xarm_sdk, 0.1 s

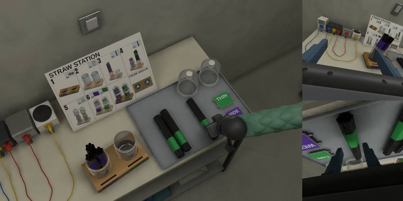R 739 -312 69, 53 -7 -85, 13 99 0, 46. L 656 419 244, 97 -19 -12, -18 -98 8, 110. Base. Camera 379 234 1407, 39 -27 -88, -59 -81 -2
right.set_servo_cartesian([739.3, -312.3, 69.2, 179.9, 32.2, 172.6])
right.set_gripper_position(352)
left.set_servo_cartesian([656.1, 418.9, 244.4, 145.8, -81.4, 23.2])
left.set_gripper_position(850)
base.move(0.0, 0.0, 0.0)

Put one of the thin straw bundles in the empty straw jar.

right.set_servo_cartesian([739.2, -312.5, 58.1, 179.9, 32.2, 172.5])
left.set_servo_cartesian([656.2, 419.1, 244.2, 146.0, -81.5, 23.1])
base.move(-0.1, 0.2, 0.0)
